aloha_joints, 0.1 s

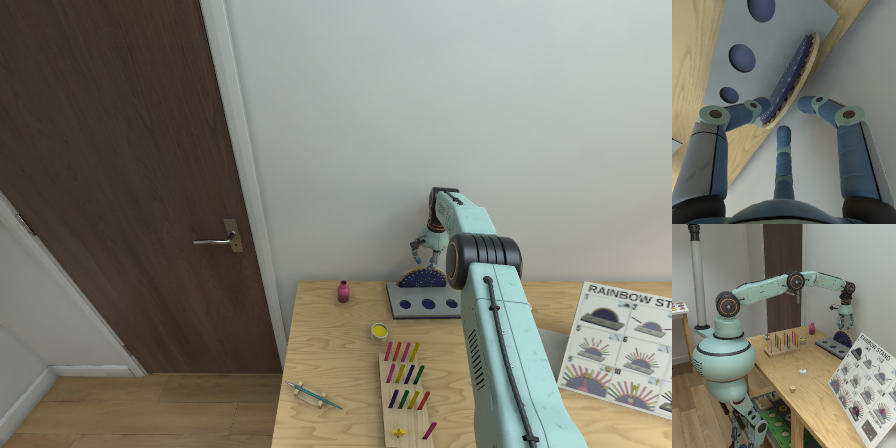R joints 26 66 37 2 73 -12, 631 -304 145, 0 0 -100, 97 -24 1, 35, tips 0 -25 146, 23 13 147, -22 13 146. Torso joints 317. Base. Head -15 35. Camera 54 187 787, 79 -22 -57, -27 -96 0
[0.446, 1.148, 0.643, 0.032, 1.276, -0.208, 0.25, 0.000, -0.025, 0.146, 0.023, 0.013, 0.147, -0.022, 0.013, 0.146, 0.317, 0.000, 0.000, 0.000, -0.270, 0.608]

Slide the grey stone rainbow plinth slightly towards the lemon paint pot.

[0.446, 1.175, 0.622, 0.032, 1.270, -0.200, 0.24, 0.000, -0.025, 0.146, 0.023, 0.013, 0.147, -0.022, 0.013, 0.146, 0.317, 0.000, 0.000, 0.000, -0.270, 0.608]
